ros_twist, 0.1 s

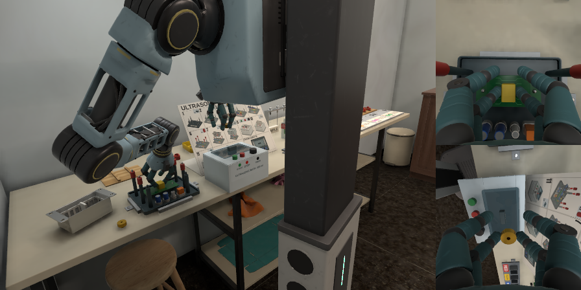R 329 -169 211, 0 0 -100, 96 -26 0, 40, tips 18 -28 131, 19 28 131, -19 19 133, -19 -19 133. L 441 59 55, 48 -8 -87, -19 -98 -1, 23, tips 18 20 131, 19 -20 131, -19 -17 133, -19 17 133. Base. Camera -298 525 453, 65 -69 -32, -74 -67 -7

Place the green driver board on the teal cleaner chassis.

right_twist: {linear: {x: 0.000, y: 0.000, z: 0.000}, angular: {x: 0.00, y: 0.00, z: 0.00}}
right_gripper: {position: 0.040}
right_thumb: {thumb_x: 0.000, thumb_y: 0.000, thumb_z: 0.000}
right_index: {index_x: 0.000, index_y: 0.000, index_z: 0.000}
right_middle: {middle_x: 0.000, middle_y: 0.000, middle_z: 0.000}
right_ring: {ring_x: 0.000, ring_y: 0.000, ring_z: 0.000}
left_twist: {linear: {x: 0.000, y: 0.000, z: -0.015}, angular: {x: 0.00, y: 0.00, z: 0.00}}
left_gripper: {position: 0.023}
left_thumb: {thumb_x: 0.000, thumb_y: 0.000, thumb_z: 0.000}
left_index: {index_x: 0.000, index_y: 0.000, index_z: 0.000}
left_middle: {middle_x: 0.000, middle_y: 0.000, middle_z: 0.000}
left_ring: {ring_x: 0.000, ring_y: 0.000, ring_z: 0.000}
cmd_vel: {linear: {x: 0.000, y: 0.000}, angular: {z: 0.00}}
